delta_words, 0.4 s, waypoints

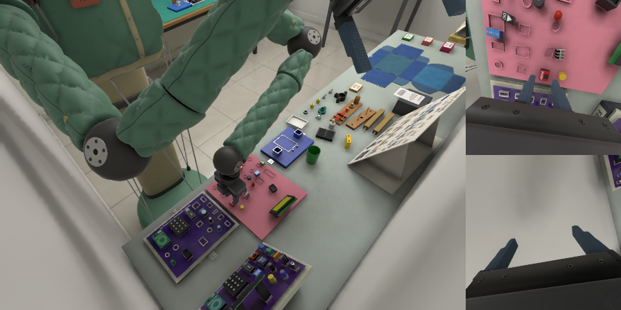R 190 157 306, 28 57 -77, -33 81 48, 110. L -52 809 490, 0 100 0, 68 0 -73, 33. Camera 1649, -5 76 65, 100 6 0

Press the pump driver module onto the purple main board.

R right 1 down 1 tipaway 1 L right 3 down 6 away 1 tipaway 0
